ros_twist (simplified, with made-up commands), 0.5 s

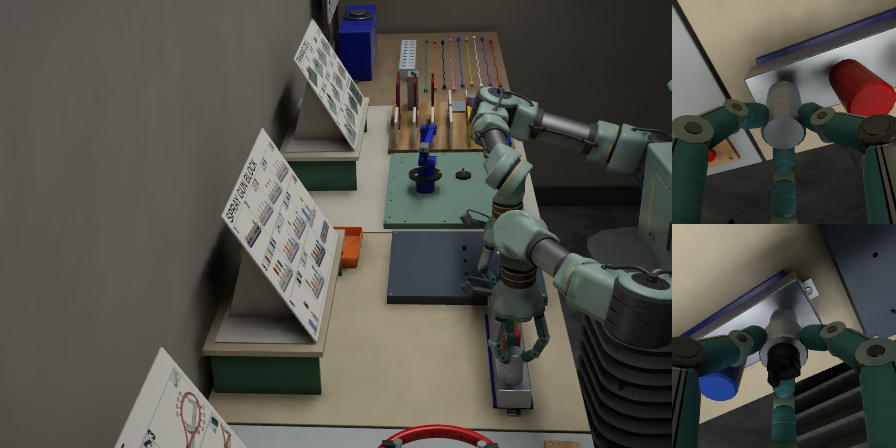R 399 -33 85, 0 0 -100, -92 -40 0, 29, tips 0 -23 146, 19 11 146, -20 11 146. L 423 222 89, 0 0 -100, 10 -100 0, 25, tips 0 20 146, 18 -11 146, -18 -11 146. Base. Camera 693 1540 1037, 2 -89 -46, -100 0 -5

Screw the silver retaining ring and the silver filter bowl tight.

right_twist: {linear: {x: 0.000, y: 0.000, z: -0.001}, angular: {x: -0.01, y: -0.01, z: -0.50}}
right_gripper: {position: 0.013}
right_thumb: {thumb_x: 0.000, thumb_y: 0.000, thumb_z: 0.000}
right_index: {index_x: 0.000, index_y: 0.000, index_z: 0.000}
right_middle: {middle_x: 0.000, middle_y: 0.000, middle_z: 0.000}
left_twist: {linear: {x: 0.000, y: 0.000, z: 0.000}, angular: {x: 0.01, y: -0.01, z: -0.51}}
left_gripper: {position: 0.010}
left_thumb: {thumb_x: 0.000, thumb_y: 0.009, thumb_z: 0.006}
left_index: {index_x: 0.011, index_y: -0.003, index_z: 0.008}
left_middle: {middle_x: -0.009, middle_y: -0.006, middle_z: 0.010}
cmd_vel: {linear: {x: 0.000, y: 0.000}, angular: {z: 0.000}}
